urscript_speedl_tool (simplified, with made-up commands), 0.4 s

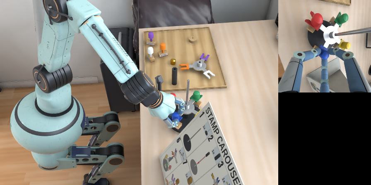R 68 808 613, 45 86 24, 77 -24 -59, 23, tips 0 -20 146, 16 9 146, -17 9 146. Base. Camera 1644, -5 74 67, 100 7 0

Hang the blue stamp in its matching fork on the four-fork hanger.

speedl(in_tool([0.002, -0.002, 0.008, 0.00, 0.00, 0.00]), a=5)
rq_move(242)
set_thumb([0.000, -0.004, 0.003])
set_index([0.003, 0.004, 0.002])
set_middle([-0.004, 0.004, 0.003])
set_base([0.000, 0.000, 0.000])
